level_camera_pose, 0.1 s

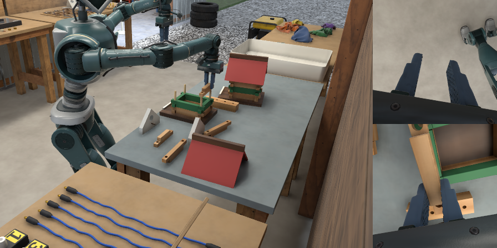R 127 577 1490, 0 100 -2, -89 1 45, 17. L -105 454 1853, -1 100 0, -45 0 -89, 35. Base. Camera 736, 2 47 89, 100 -4 0
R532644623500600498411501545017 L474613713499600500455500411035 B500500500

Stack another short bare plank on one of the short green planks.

R531645623499600499411500546000
